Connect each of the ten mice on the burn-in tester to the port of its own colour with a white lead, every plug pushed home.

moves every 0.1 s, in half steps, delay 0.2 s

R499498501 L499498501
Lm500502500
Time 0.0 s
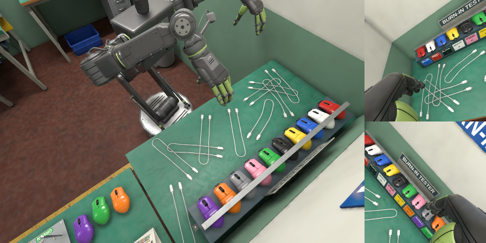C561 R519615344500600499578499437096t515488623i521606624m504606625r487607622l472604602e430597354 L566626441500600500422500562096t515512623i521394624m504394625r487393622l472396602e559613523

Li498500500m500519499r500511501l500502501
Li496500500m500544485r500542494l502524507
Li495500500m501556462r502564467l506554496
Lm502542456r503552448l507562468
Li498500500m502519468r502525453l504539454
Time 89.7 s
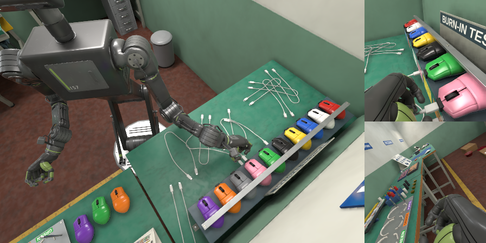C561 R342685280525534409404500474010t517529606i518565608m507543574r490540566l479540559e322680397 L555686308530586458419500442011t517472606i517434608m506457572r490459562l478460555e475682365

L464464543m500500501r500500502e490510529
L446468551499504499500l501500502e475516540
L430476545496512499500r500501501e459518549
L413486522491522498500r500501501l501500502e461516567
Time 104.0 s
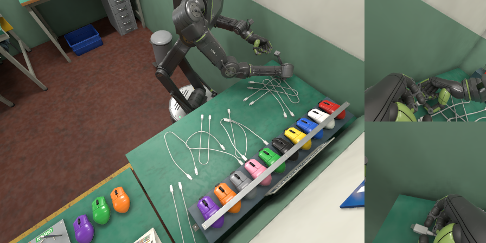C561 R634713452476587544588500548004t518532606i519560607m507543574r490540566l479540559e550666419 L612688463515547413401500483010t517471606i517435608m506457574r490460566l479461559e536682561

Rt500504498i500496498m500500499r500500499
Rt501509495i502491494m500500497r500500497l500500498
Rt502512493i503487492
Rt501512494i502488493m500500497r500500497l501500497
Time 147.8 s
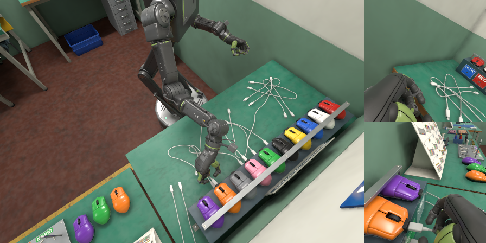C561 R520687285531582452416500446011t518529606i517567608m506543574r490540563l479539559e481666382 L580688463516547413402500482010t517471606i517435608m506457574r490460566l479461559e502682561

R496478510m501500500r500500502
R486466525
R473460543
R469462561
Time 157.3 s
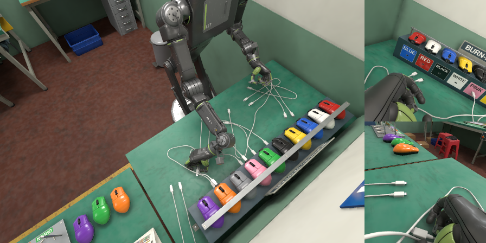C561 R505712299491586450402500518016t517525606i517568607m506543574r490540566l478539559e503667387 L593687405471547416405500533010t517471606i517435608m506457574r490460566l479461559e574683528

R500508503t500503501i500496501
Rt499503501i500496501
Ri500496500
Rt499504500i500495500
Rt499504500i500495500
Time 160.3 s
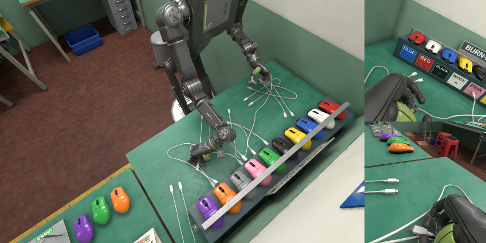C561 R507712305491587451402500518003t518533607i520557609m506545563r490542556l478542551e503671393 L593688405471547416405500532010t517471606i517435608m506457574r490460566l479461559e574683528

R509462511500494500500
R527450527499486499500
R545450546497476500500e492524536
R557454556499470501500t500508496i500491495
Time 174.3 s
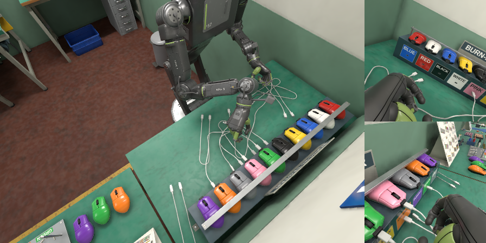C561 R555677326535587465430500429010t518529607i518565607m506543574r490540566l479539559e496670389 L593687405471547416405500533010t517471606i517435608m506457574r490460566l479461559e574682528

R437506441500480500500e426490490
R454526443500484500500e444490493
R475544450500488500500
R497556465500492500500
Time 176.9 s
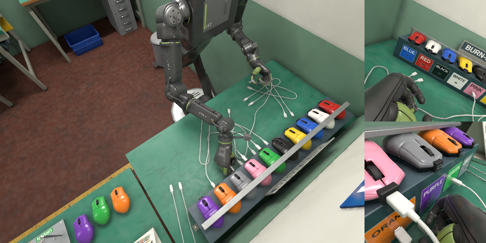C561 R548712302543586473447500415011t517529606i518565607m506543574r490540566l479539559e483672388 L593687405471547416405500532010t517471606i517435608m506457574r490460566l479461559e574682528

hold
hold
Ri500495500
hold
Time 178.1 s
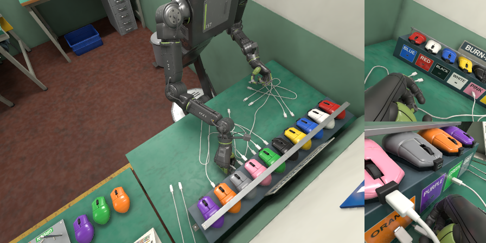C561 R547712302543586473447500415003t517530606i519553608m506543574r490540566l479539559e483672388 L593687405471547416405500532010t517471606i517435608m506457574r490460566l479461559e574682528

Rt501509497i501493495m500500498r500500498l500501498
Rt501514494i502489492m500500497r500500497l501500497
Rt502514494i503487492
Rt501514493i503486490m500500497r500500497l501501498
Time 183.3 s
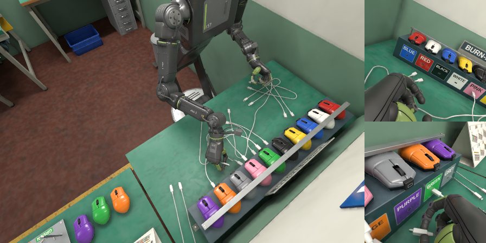C561 R536702304543586473447500415000t517534607i521552609m506545563r490543555l478542551e471672389 L593687405471547416405500533010t517471606i517435608m506457574r490460566l479461559e574682528

R496496504
hold
hold
hold
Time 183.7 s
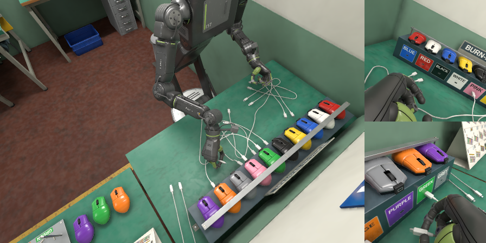C561 R533699305543586473447500415000t517534607i520552609m506545563r490543555l478542551e468671389 L593688405471547416405500532010t517471606i517435608m506457574r490460566l479461559e574682528

hold
R503496503
hold
hold
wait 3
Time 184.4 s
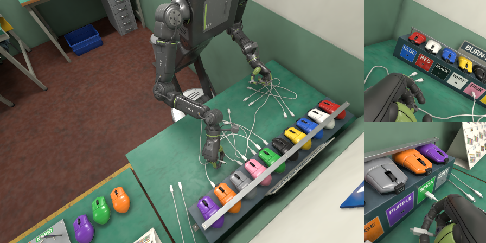C561 R533699305543586473447500415000t517534607i520552609m506545563r490543555l478542551e468671389 L593688405471547416405500532010t517471606i517435608m506457574r490460566l479461559e574682528

R502482515500506500500
R506464529500514500500
R511448542499520499500e519506503
R513438552499524499500t500507496i501490493e528506501
R516434557500528500500t500508495i501489492r499500500e540506501
R516436554500528500500t500510495i502487491
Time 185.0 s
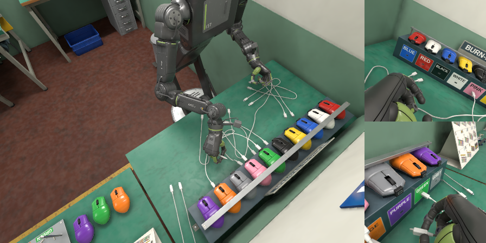C561 R534693310541586469440500420000t517534607i520552609m506545563r490543555l478542551e470672390 L593688405471547416405500532010t517471606i517435608m506457574r490460566l479461559e574682528

R512444546500522500500t501511494i503486489
R509458535500516500500t501512493i503484488
R505476518t502514492i504483487
Rt501512493i503485488
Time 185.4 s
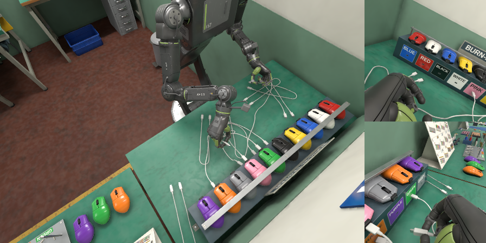C561 R537680321535586462425500433000t516534607i519552609m506545563r489543555l478542551e479673390 L593688405471547416405500532010t517471606i517435608m506457574r490460566l479461559e574683528

R499498501500500500500t500507496i502488492
Rt500506497i502490493
hold
hold
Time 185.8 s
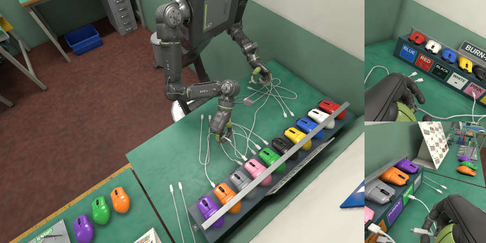C561 R537677323533586460423500436000t516534607i519552609m506545563r489543555l478542551e481673390 L593688405471547416405500532010t517471606i517435608m506457574r490460566l479461559e574683528

B499497502
B496489506
B491478513
B487466520
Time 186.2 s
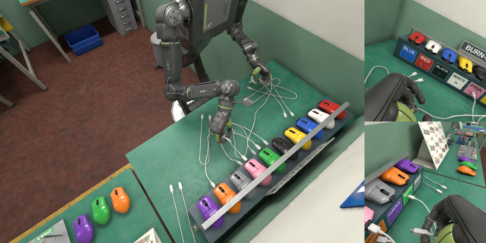C561 R537677323533586460423500436000t515534607i519552609m506545563r489543555l478542551e481673390 L593688405471547416405500532010t517471606i517435608m506457574r490460566l479461559e573683528

B484456525
B482449529
B480444533
B480442534
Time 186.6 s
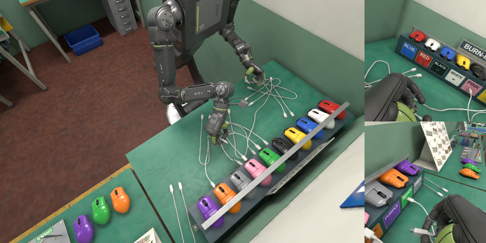C561 R532677321535586462427500432000t515534607i519552609m506545563r489543555l478542551e472673384 L583687406476547415404500527010t517471606i517435608m506457574r490460566l479461559e556683527

B480442534
B480444532
B482449530
B485457525
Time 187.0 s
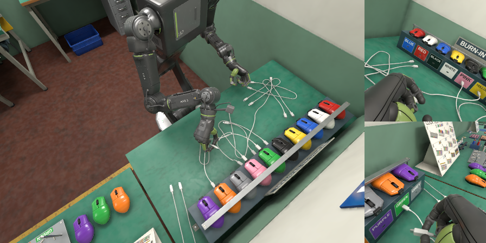C561 R523677315539586465433500426000t515534607i519552609m506545563r489543555l478542551e456673372 L567687404484547413402500518010t517471606i517435608m506457574r490460566l479461559e526683522

B488466520
B491476514
B495488507
hold
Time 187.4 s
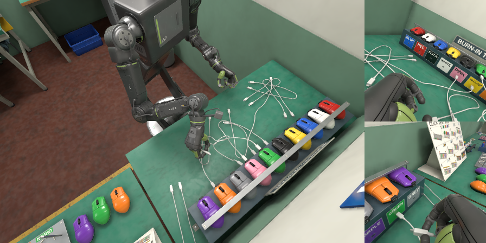C561 R514677308542585469440501420000t516534607i519552609m506545563r489543555l478542551e445673361 L549687401492547412400500509010t517471606i517435608m506457574r490460566l479461559e502682517

hold
hold
hold
hold
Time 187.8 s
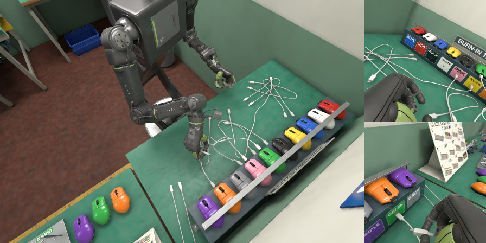C561 R514677308542586470441500419000t515534607i519552609m506545563r489543555l478542551e443673359 L548688401493547412400500508010t517471606i517435608m506457574r490460566l479461559e499682516

hold
hold
hold
R500498500500502500500
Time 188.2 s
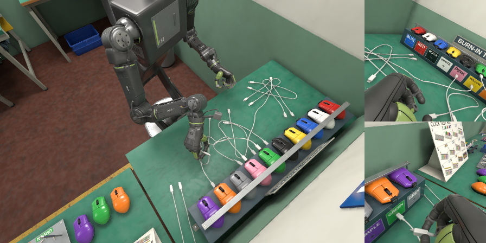C561 R514677308542586470441500419000t515534607i519552609m506545563r489543555l478542551e443673359 L548688401493547412400500508010t517471606i517435608m506457574r490460566l479461559e498683515

R497506489500512500500
R494514473499524499500
R498524458497536500500
R501532448497542500500
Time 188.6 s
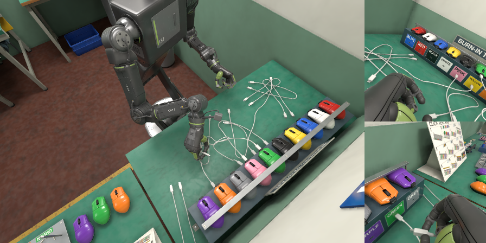C561 R514677307541586469440500420000t515534607i519552609m506545563r489543555l478542551e444673359 L548688401493547412400500508010t517471606i517435608m506457574r490460566l479461559e498683515

R511530448499530499500i502489492
R519524455499514499500t501508496i503488491
R517514467497506500500t501509495i503487490
R512508478t501511494i503486489
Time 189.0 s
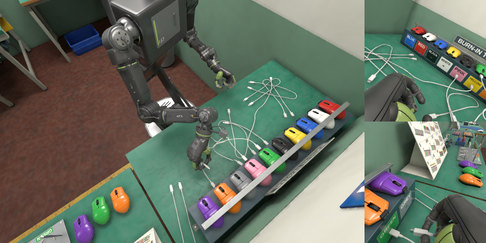C561 R514684296532585458420500440000t516534607i519552609m506545563r489543555l478542551e453671360 L548688401493547412400500508010t517471606i517435608m506457574r490460566l479461559e498683515

R508504491t500509495
Rt500505497i502490493
hold
R499496501
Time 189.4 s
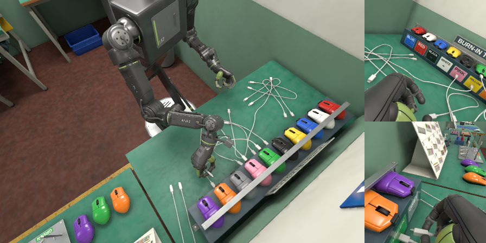C561 R517687290530585456419499442000t515534607i519552609m506545563r489543555l478542551e457669359 L548688401493547412400500508010t517471606i517435608m506457574r490460566l479461559e498682515

hold
hold
hold
hold
R499496499509504490500
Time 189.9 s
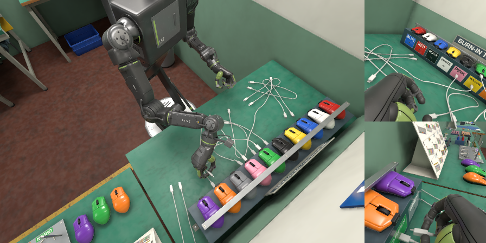C561 R517687290531585456419499442000t515534607i520552609m506545563r489543555l478542551e457669359 L548688401493547412400500508010t517471606i517435608m506457574r490460566l479461559e498683515

R500496497519508479500e503496494
R500496497527512467500
R497496495533516460500
R498496496537514455500
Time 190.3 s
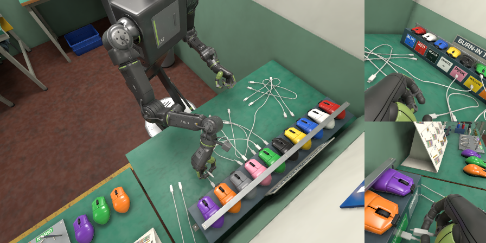C561 R518687289538585463417513445000t515534607i520552609m506545563r489543555l478542551e458668358 L548688401493547412400500508010t517471606i517435608m506457574r490460566l479461559e498683515

R498496496537512455500
R499498499537508455500
R497498500536504454500e484500491
R497500500534502453500e471500487
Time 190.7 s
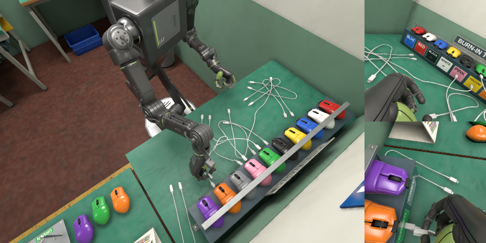C561 R518686289563576481424554463000t515534607i520552609m506545563r489543555l478542551e459668358 L548687401493547412400500508010t517471606i517435608m506457574r490460566l479461559e498683515

R496498499534502453500t501506497
R497498500534500453500
R500500503534500453500
R500500503534500453500
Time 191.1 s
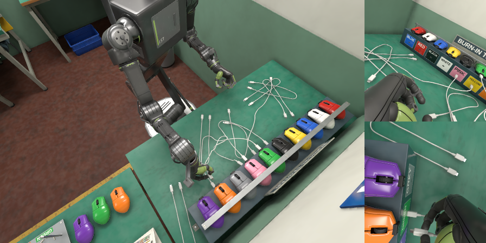C561 R519686289586551497449584483000t515534607i520552609m506545563r489543555l478542551e456668357 L548687401493547412400500508010t517471606i517435608m506457574r490460566l479461559e498682515

R500500503531500453500
R500498503526500462500
R500498503520500472500
R500496503511500485500
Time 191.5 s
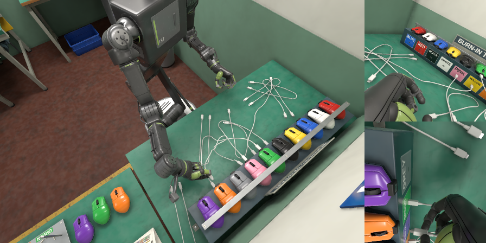C561 R520685290598518506482598506000t515534607i520552609m506545563r489543555l478542551e456668358 L548688401493547412400500508010t517471606i517435608m506457574r490460566l479461559e498682515

hold
R500498503500500500500
hold
hold
hold
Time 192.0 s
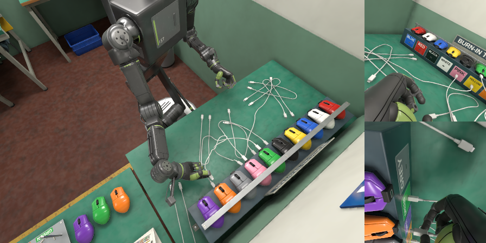C561 R520685290599508507491599513000t515534607i520552609m506545563r489543555l478542551e456668357 L548688401493547412400500508010t517471606i517435608m506457574r490460566l479461559e498682515

R502500491496496502500
R506502481493494505500
R508500483495496503500
R507498490
R505496494
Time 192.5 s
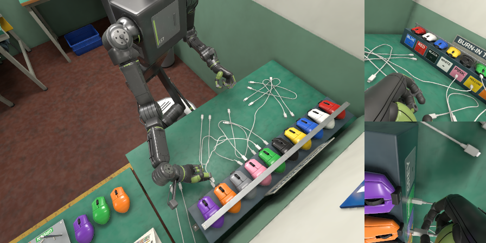C561 R521686287599510510489599510000t515534607i520552609m506545563r489543555l478542551e456666355 L548688401493547412400500508010t517471606i517435608m506457574r490460566l479461559e498682515

R504496496
R504496496
R504498496
hold
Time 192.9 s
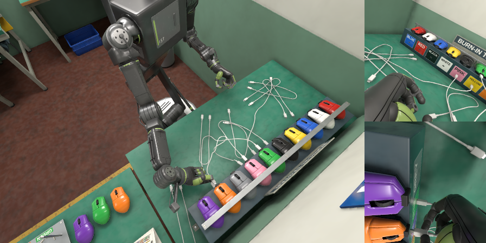C561 R522685285599510510489599510000t515534607i520552609m506545563r489543555l478542551e456664352 L548688401493547412400500508010t517471606i517435608m506457574r490460566l479461559e498682515

R501496499t501507496i501489492
Rt501508495i501488491
Rt502510495i502487490
Rt502511494i502485489
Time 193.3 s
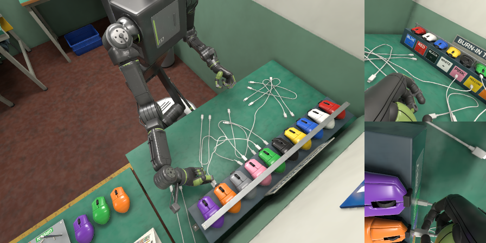C561 R522686285599510510489599510000t515535606i520552609m506545563r489543555l478542551e457663352 L548687401493547412400500508010t517471606i517435608m506457574r490460566l479461559e498682515

R501496499501498501500t503515491i504481485
R503496497506492505500t504518489i505479482
R503494494510490509500t504519489
R504494493510494509500i505478481
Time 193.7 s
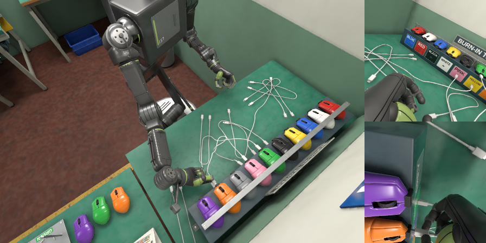C561 R522686285599511511488599511000t514535606i519552609m506545563r489543555l478542551e457662351 L548687401493547412400500508010t517471606i517435608m506457574r490460566l479461559e498682515

R507494490507498507500
R507494490504500504500
R507494490503500503500
R507496490
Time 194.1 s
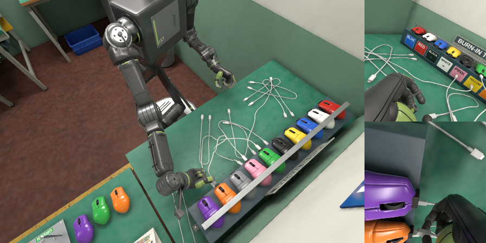C561 R523685284597516517481597517000t512535606i519552609m506545563r489543555l478542551e458656346 L548687401493547412400500508010t517471606i517435608m506457574r490460566l479461559e498682515

R505494488501502501500
R502494489501502501500
hold
R497496497499500499500
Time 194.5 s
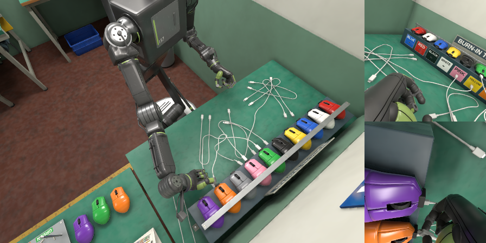C561 R524685283597517517480596519000t511535607i519552609m506545563r489543555l478542551e459653344 L548687401493547412400500508010t517471606i517435608m506457574r490460566l479461559e498682515

R496496499
R496496499
R496496499499502499500
hold
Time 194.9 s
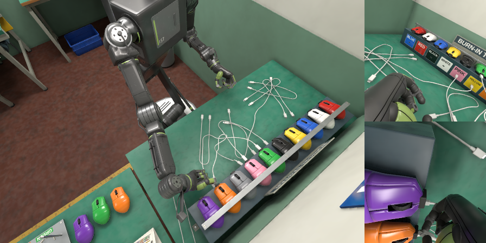C561 R524685283597517517480596519000t512535607i519552609m506545563r489543555l478542551e459653343 L548688401493547412400500508010t517471606i517435608m506457574r490460566l479461559e498682515

hold
R492496506t507518488i505480482
R488496513t507517490i504481484
R488498519t507514491i504483486
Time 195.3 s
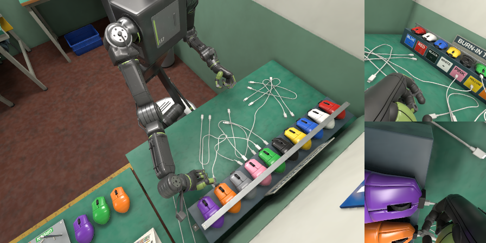C561 R524685283597516516481596518000t512535607i519552609m506545563r489543555l478542551e459654344 L548688401493547412400500508010t517471606i517435608m506457574r490460566l479461559e498682515

R490498520t506510494i503486490m500500499r500501499
R490500520t506506497i502490493
R488500519r500501500
R494498513500498500500t503506496
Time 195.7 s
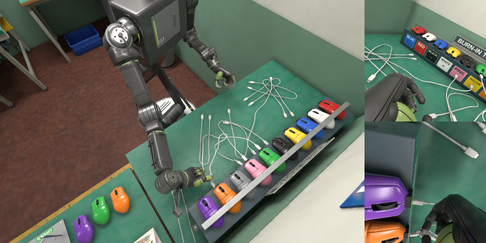C561 R521685286597516516481596518000t513534607i519552609m506545562r490543555l478542551e457658347 L548688401493547412400500508010t517471606i517435608m506457574r490460566l479461559e498682515

Rm500500501
hold
hold
R499496501
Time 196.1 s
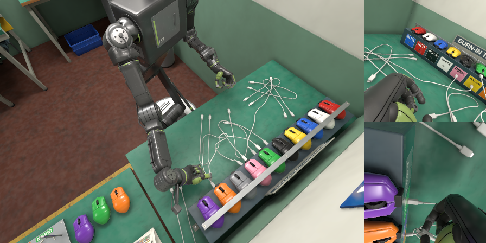C561 R520686288597516517481596518000t515534607i519552609m506545562r490544556l478542551e457661349 L548688401493547412400500508010t517471606i517435608m506457574r490460566l479461559e498682515

R495496506
R491496513t501506496
R487496521492500506500
R483494525480496520500
R484492521468494533500
